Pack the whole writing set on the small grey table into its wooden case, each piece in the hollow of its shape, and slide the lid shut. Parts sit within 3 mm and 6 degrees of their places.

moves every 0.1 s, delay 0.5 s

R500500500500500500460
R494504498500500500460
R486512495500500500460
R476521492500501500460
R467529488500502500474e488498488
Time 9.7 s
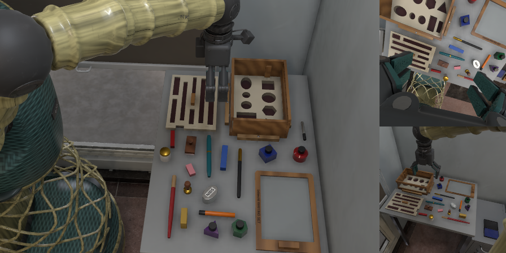C552 R515709447500600499499499400112e439607363

R461533486e487498486
R459534485500501500500e488497488
R461535486
R463537487500501501500
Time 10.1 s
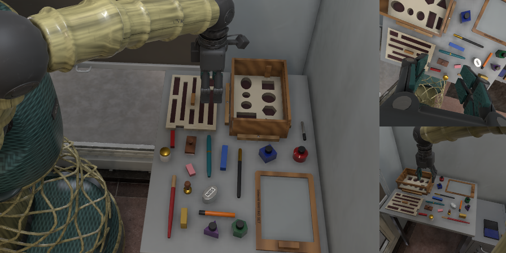C552 R510712445500600499498499400065e438606362

R469539489500501501500
R478542491e510503509
R486540495e516505512
R493532498500501500500e517505513
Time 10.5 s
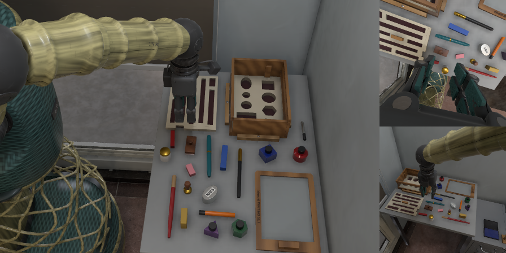C552 R494727439500600500496500400042e433605357

R497519499e512503510
R499507500e505501504
Re501501501
hold
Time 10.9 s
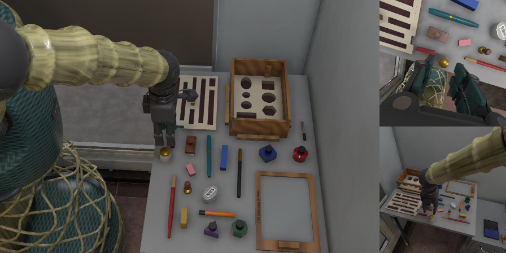C552 R482745434500600500495500400042e433605359

hold
hold
R500506500
R501512499
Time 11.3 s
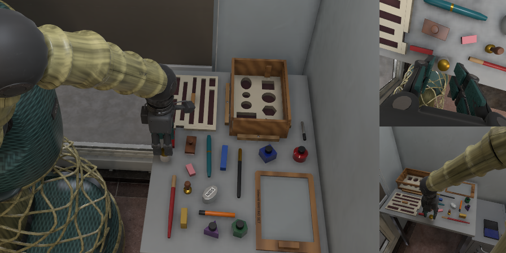C552 R481752433500600500494500400042e438606363

R501516499
R500516500
R500513500
R500509500
hold
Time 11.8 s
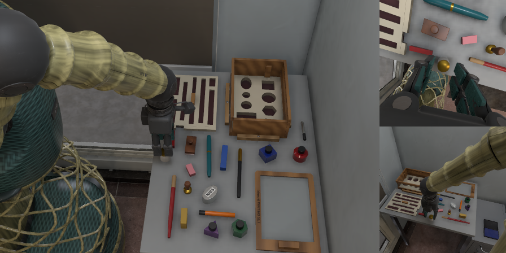C552 R481755433500600500494500400042e440607364

hold
R500500500500500500460
R500500500500500500460
R500500501500500500461
